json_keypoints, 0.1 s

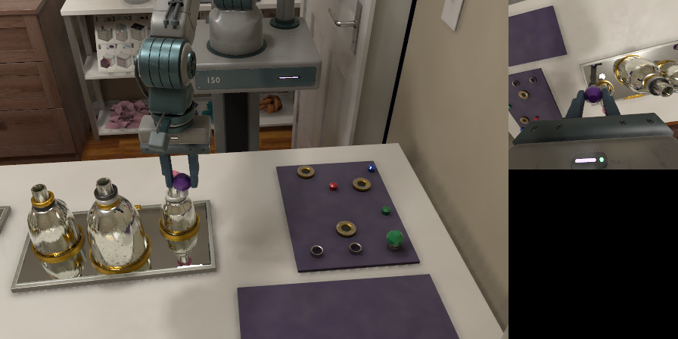R 652 -123 216, 0 1 -100, -9 -100 -1, 32. Base. Camera 1304 -46 769, -77 6 -63, 7 100 0
{"arm": {"points": [651.2, -123.9, 336.1, 653.9, -96.9, 216.3, 649.2, -149.1, 215.9]}, "base": [0.0, 0.0, 0.000]}

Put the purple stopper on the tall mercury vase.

{"arm": {"points": [649.8, -170.7, 359.0, 651.0, -160.0, 239.1, 649.2, -179.9, 238.9]}}
